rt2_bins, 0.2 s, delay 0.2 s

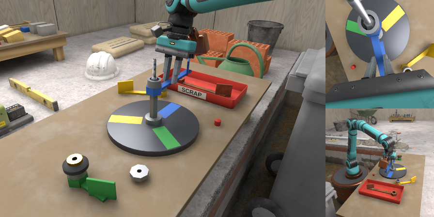R 758 -236 329, -3 23 -97, 99 11 0, 20. Base. Camera 346 300 618, 55 -67 -50, -76 -65 3

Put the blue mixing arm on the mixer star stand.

0 128 128 108 128 128 128 254 128 128 128
